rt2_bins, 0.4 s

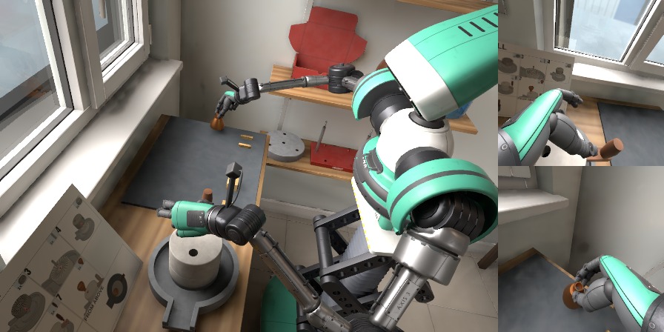R 524 -511 97, 41 8 -91, 17 -98 -1, 13, tips 15 32 124, 24 60 126, 7 60 125, -10 40 58, -21 40 52. L 538 127 232, 13 -74 -66, -98 -19 2, 85, tips 15 3 124, 23 -97 126, 6 -97 125, -10 -40 66, -21 -39 59. Base. Camera 454 682 849, -6 -76 -64, -99 -5 14

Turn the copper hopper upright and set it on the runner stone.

0 120 175 147 191 123 132 254 128 129 128 128 127 128 128 128 128 128 128 128 128 129 127 88 104 148 97 135 134 27 128 128 128 128 128 128 128 128 128 128 128 128 128 128 128 128 128 128
